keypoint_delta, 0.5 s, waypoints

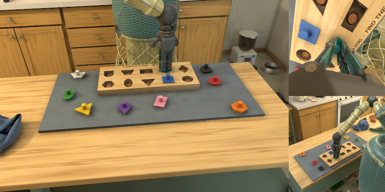R 81 578 1002, 0 100 0, -27 0 96, 14. Base. Camera 645, -1 60 80, 100 2 0

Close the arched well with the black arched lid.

R500500501507500478495500521 B500500500
